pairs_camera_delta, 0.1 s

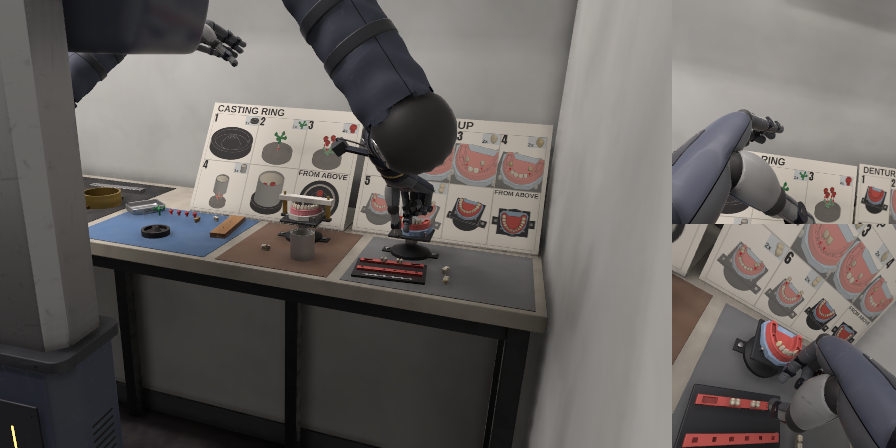R 131 9 1051, 3 96 29, 54 -26 80, 10, tips 15 29 124, 15 65 126, 6 43 74, -10 40 66, -21 39 60. L -222 -381 1193, 80 49 35, 1 57 -82, 96, tips 15 12 123, 21 -106 124, 4 -106 125, -13 -107 122, -28 -104 102. Base. Camera 410, 3 -95 -31

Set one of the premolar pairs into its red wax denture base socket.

R: position x=-1 y=+16 z=-1 rotation rx=+0.6 ry=-9.7 rz=-1.0 thumb thumb_x=+0 thumb_y=+0 thumb_z=+0 index index_x=+0 index_y=+0 index_z=+0 middle middle_x=+0 middle_y=+0 middle_z=+0 ring ring_x=-1 ring_y=+0 ring_z=+0 little little_x=+0 little_y=+0 little_z=+0 | L: position x=+0 y=+0 z=+0 | base forward=+0 left=+0 turn_left=+0.0
